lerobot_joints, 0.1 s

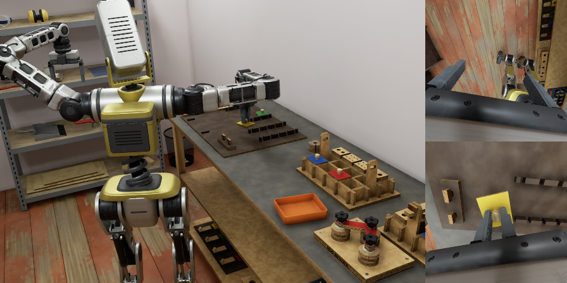R joints 91 76 -96 95 -90 85 -22, 422 -431 956, 0 0 -100, 65 -76 0, 16. L joints -1 127 27 109 134 -97 32, 319 316 1220, 0 0 -100, 0 -100 0, 110. Torso joints 437. Base. Camera -1504 -310 1713, 91 2 -41, -1 -100 -6
{"right_j1.pos": 91.2, "right_j2.pos": 75.7, "right_j3.pos": -96.2, "right_j4.pos": 94.6, "right_j5.pos": -90.2, "right_j6.pos": 84.7, "right_j7.pos": -21.6, "right_grip.pos": 15, "left_j1.pos": -0.8, "left_j2.pos": 127.3, "left_j3.pos": 27.1, "left_j4.pos": 109.4, "left_j5.pos": 133.9, "left_j6.pos": -97.4, "left_j7.pos": 32.1, "left_grip.pos": 100, "t1.pos": 436.9, "forward.pos": 0.0, "left.pos": 0.0, "turn_left.pos": 0.0}

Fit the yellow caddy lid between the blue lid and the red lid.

{"right_j1.pos": 95.6, "right_j2.pos": 80.7, "right_j3.pos": -92.5, "right_j4.pos": 96.5, "right_j5.pos": -88.9, "right_j6.pos": 92.6, "right_j7.pos": -23.5, "right_grip.pos": 0, "left_j1.pos": -0.7, "left_j2.pos": 127.3, "left_j3.pos": 27.2, "left_j4.pos": 109.4, "left_j5.pos": 133.9, "left_j6.pos": -97.4, "left_j7.pos": 32.1, "left_grip.pos": 100, "t1.pos": 436.9, "forward.pos": 0.2, "left.pos": 0.0, "turn_left.pos": 0.0}
